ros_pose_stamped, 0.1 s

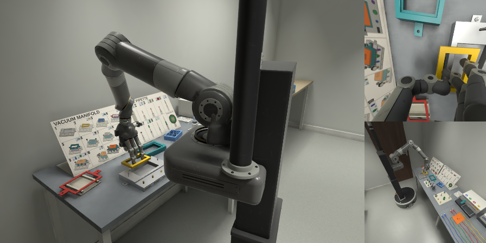R 618 -219 879, 7 0 -100, -98 20 -7, 0, tips 0 31 127, 30 92 177, 0 52 179, -30 92 178. Base. Camera -165 668 1467, 42 -84 -34, -89 -45 -1
pose: {position: {x: 0.6183, y: -0.2190, z: 0.8795}, orientation: {x: -0.633, y: 0.773, z: -0.024, w: 0.027}}
gripper: {position: 0.0000}
thumb: {thumb_x: 0.0000, thumb_y: 0.0312, thumb_z: 0.1267}
index: {index_x: 0.0303, index_y: 0.0918, index_z: 0.1770}
middle: {middle_x: 0.0000, middle_y: 0.0523, middle_z: 0.1786}
ring: {ring_x: -0.0303, ring_y: 0.0919, ring_z: 0.1775}
base: {forward: 0.0000, left: 0.0000, turn_left: 0.000}

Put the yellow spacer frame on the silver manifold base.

pose: {position: {x: 0.5839, y: -0.2154, z: 0.8744}, orientation: {x: -0.633, y: 0.773, z: -0.024, w: 0.027}}
thumb: {thumb_x: 0.0000, thumb_y: 0.0311, thumb_z: 0.1275}
index: {index_x: 0.0303, index_y: 0.0967, index_z: 0.1751}
middle: {middle_x: 0.0000, middle_y: 0.0429, middle_z: 0.1781}
ring: {ring_x: -0.0303, ring_y: 0.0977, ring_z: 0.1752}
